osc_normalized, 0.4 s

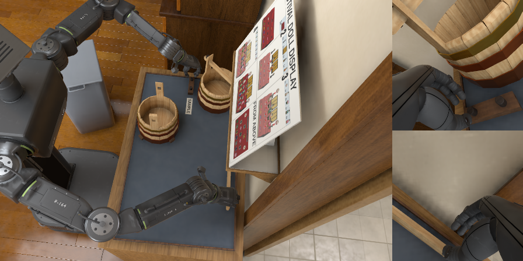R 728 -143 84, 11 13 -99, 99 3 11, 24, tips 13 21 104, 18 57 105, 3 58 105, -10 58 103, -24 60 92. L 554 397 71, 0 0 -100, -95 -31 0, 20, tips 12 -23 104, 20 -55 105, 5 -56 105, -8 -34 56, -18 -33 50. Base. Camera 571 -463 1183, 2 46 -89, 99 8 6

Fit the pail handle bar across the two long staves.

[0.048, -0.022, -0.077, 0.005, 0.016, -0.029, 0.41, 0.000, 0.000, 0.000, 0.000, 0.000, 0.000, 0.000, 0.000, 0.000, 0.000, 0.000, 0.000, 0.000, 0.000, 0.000, 0.000, 0.000, 0.000, 0.000, 0.000, 0.000, 0.50, 0.000, 0.000, 0.000, 0.000, 0.000, 0.000, 0.000, 0.000, 0.000, 0.000, 0.000, 0.000, 0.000, 0.000, 0.000, 0.000, 0.000, 0.000]
